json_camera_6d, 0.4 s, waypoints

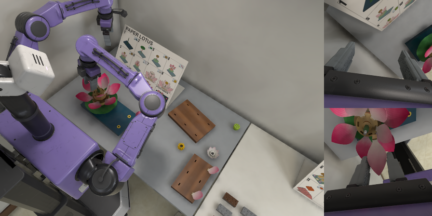R -319 -106 1005, -19 61 77, 70 63 -33, 37. L -277 -376 1181, -7 53 85, 0 85 -53, 94. Base. Camera 1085, 7 -52 -85
{"right": {"position": [-0.319, -0.106, 1.005], "rotation": [0.692, -0.470, 0.548, 0.696, 0.635, -0.335], "gripper": 0.037}, "left": {"position": [-0.277, -0.376, 1.181], "rotation": [0.997, 0.039, 0.061, -0.001, 0.850, -0.527], "gripper": 0.094}, "base": [0.000, 0.000, 0.000]}

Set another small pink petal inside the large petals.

{"right": {"position": [-0.346, -0.078, 1.047], "rotation": [0.597, -0.552, 0.583, 0.783, 0.558, -0.273], "gripper": 0.037}, "left": {"position": [-0.276, -0.375, 1.182], "rotation": [0.997, 0.039, 0.061, -0.001, 0.850, -0.527], "gripper": 0.094}, "base": [0.000, 0.000, 0.000]}
